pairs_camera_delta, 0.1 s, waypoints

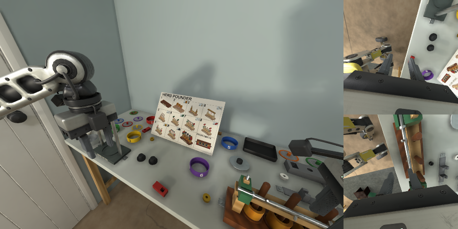R 295 205 219, -2 89 45, 50 -39 78, 38. L -200 93 323, 0 90 44, 51 -38 78, 43. Base. Camera 476, 0 -90 -44

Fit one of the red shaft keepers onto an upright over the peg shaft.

R: position x=-55 y=+4 z=+12 rotation rx=-0.7 ry=-0.3 rz=-1.3 | L: position x=+1 y=+0 z=+0 rotation rx=+0.2 ry=-0.2 rz=+0.3 | base forward=+0 left=+0 turn_left=+0.0
